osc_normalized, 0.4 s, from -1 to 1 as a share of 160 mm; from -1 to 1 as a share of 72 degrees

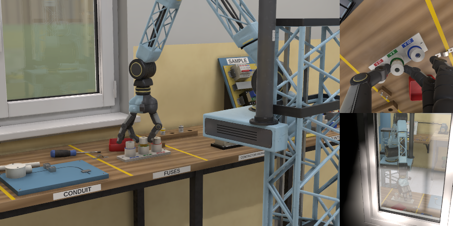R 530 197 77, 0 0 -100, 72 70 -1, 28, tips 0 -25 175, 30 95 176, 0 27 177, -30 94 176. Camera -1005 1473 547, 72 -67 -18, -68 -73 0

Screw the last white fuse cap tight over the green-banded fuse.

[-0.005, 0.005, -0.002, 0.000, -0.008, -0.575, 0.83, 0.000, 0.000, 0.000, 0.000, 0.000, 0.000, 0.000, 0.000, 0.000, 0.000, 0.000, 0.000]
